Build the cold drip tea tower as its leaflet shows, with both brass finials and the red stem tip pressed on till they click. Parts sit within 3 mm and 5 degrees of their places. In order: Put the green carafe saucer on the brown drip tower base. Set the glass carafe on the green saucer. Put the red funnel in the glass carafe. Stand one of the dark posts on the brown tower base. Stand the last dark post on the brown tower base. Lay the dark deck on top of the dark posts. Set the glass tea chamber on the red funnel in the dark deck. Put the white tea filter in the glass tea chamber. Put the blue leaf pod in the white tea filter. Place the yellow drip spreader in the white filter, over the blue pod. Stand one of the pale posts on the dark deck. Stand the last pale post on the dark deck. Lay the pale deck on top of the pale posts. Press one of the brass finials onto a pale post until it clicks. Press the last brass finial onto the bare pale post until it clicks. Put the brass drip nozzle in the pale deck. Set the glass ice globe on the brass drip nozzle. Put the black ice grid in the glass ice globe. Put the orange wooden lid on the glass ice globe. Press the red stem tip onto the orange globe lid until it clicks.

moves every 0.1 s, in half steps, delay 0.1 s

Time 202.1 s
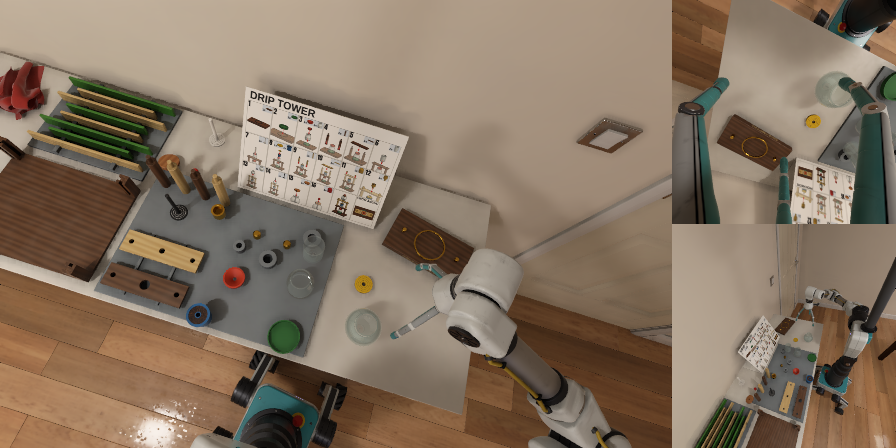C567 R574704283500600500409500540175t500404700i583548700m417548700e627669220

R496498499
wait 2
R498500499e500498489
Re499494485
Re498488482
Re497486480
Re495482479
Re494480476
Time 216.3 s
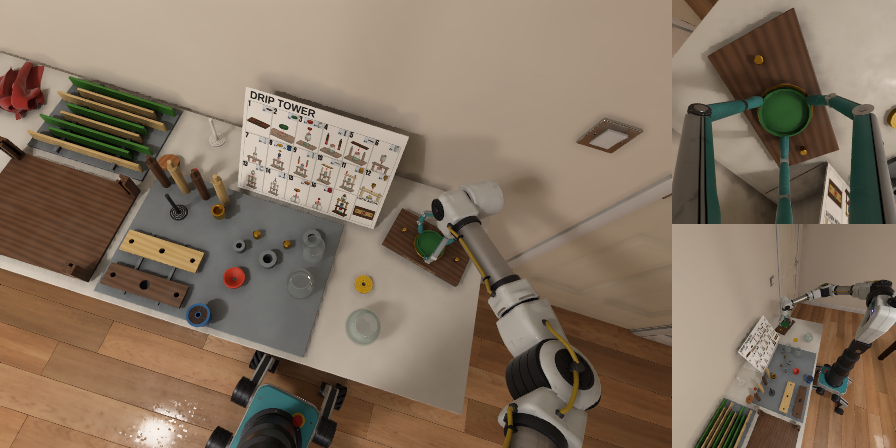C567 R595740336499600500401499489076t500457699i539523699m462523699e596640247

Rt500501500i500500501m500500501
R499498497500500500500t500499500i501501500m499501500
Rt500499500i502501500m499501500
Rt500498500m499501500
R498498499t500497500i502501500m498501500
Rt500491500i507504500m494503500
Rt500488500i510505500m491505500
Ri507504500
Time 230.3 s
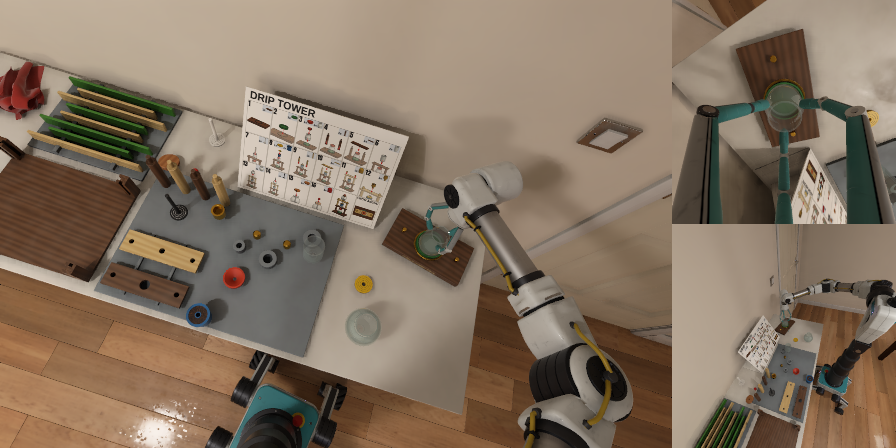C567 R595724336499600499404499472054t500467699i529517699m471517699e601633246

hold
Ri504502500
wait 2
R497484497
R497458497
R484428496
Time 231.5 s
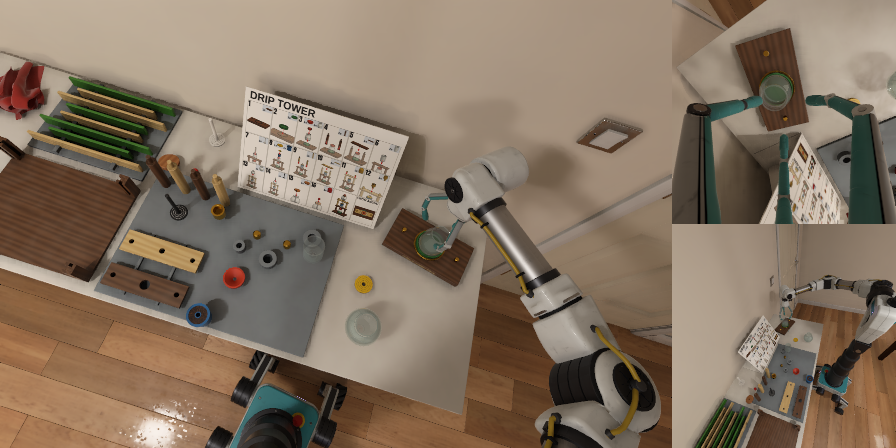C567 R587709334499600500403499474075t500456699i538522699m462522699e605626244

R346506466500512500500
R344512466498510499500
R342512465500510500500e466520528
R344512466500510500500
R342512465500512500500
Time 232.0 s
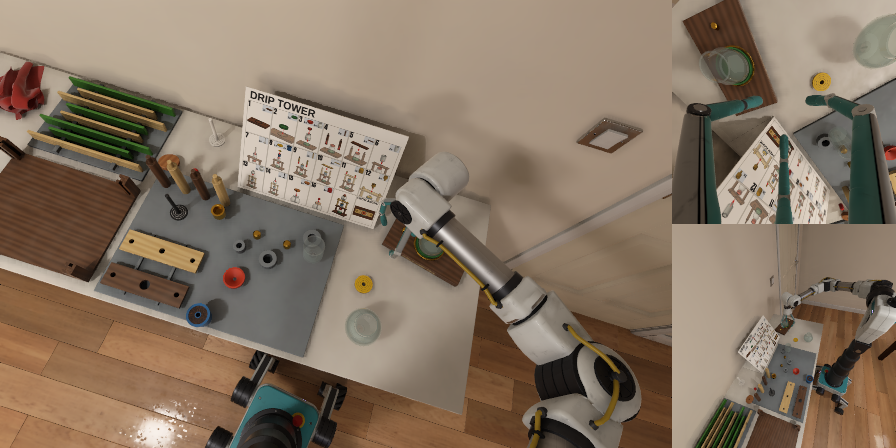C567 R558710328500600500402500481075t500456699i538522699m462522699e601630247

R344512466499512502500
R344512466499512502500
R344512468499512502500
R342514467500512500500
R342514465500510500500
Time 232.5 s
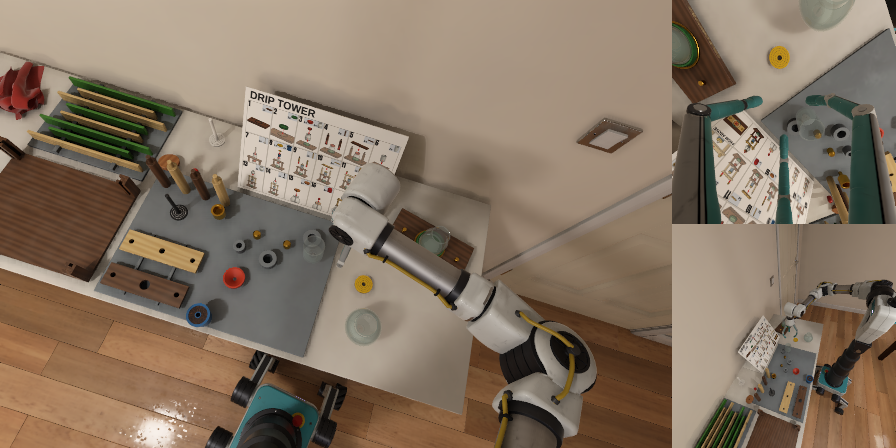C567 R529712322500600500401500489075t500456699i538522699m462522699e590635254

R344514466500510500500
R346518466500510500500e410526541
R346526466500512500500e405528537
R350536468500512500500
R352548468500512500500
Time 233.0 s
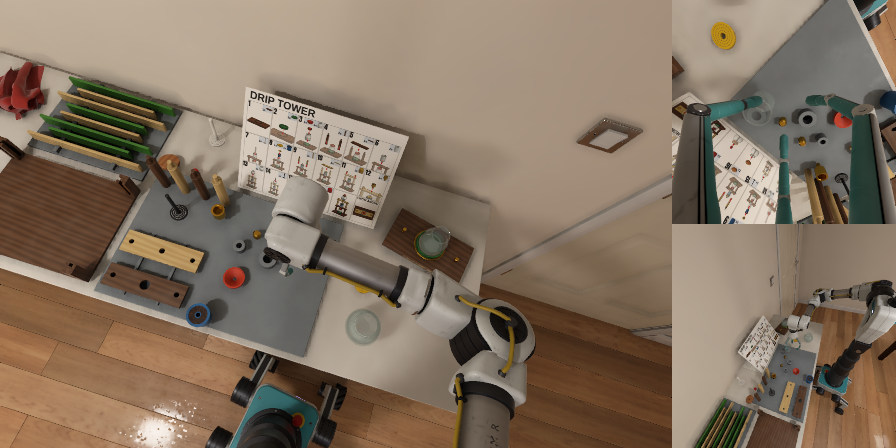C567 R499716316500600500400500496075t500456699i538522699m462522699e573641263

R356558468502510501500
R360564469502510501500
R368566470502508501500
R386558475502508501500
R410546479502506501500
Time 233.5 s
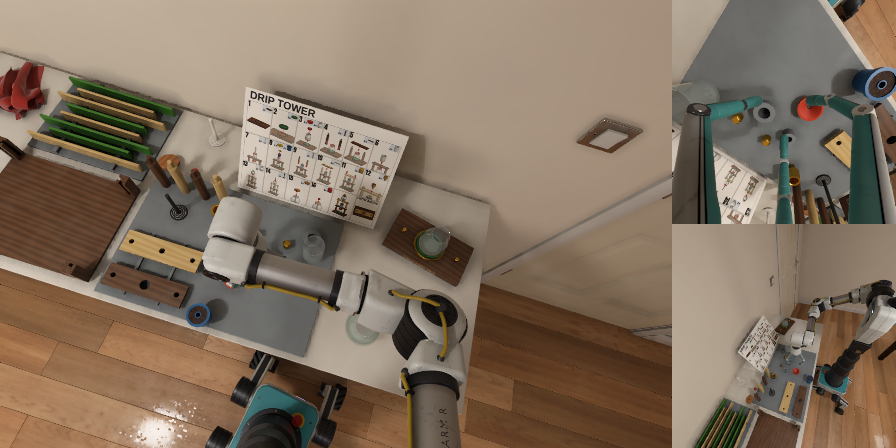C567 R471727310500600500400500504075t500456699i538522699m462522699e552649267

R437532485
hold
R484508496500502500500
hold
hold
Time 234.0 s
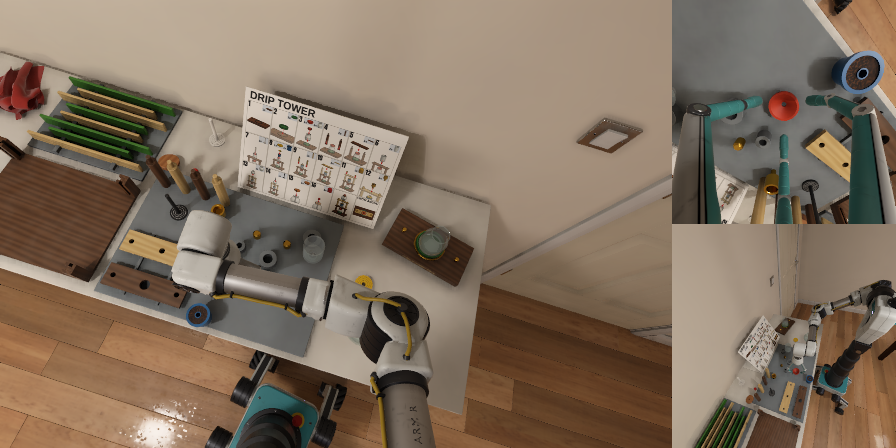C567 R459734307500600500400500507075t500456699i538522699m462522699e541653266

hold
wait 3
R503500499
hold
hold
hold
